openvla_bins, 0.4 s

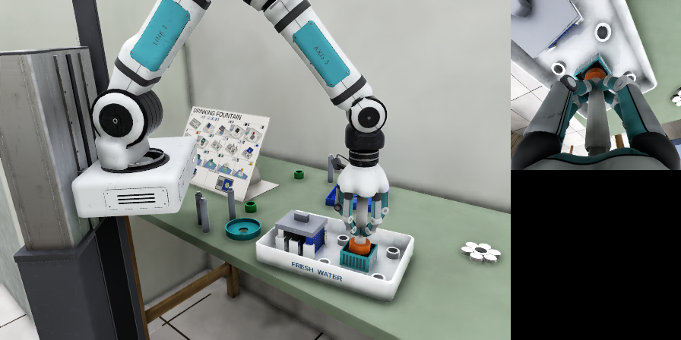R 230 125 836, 5 94 34, 84 14 -52, 16, tips 0 -15 146, 16 -5 145, 10 14 146, -10 13 146, -15 -5 145. Base. Camera 506, -4 -94 -34

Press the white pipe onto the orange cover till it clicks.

129 114 123 128 128 129 31 128 128 128 128 128 128 128 128 128 128 128 128 128 128 128 128 128 128
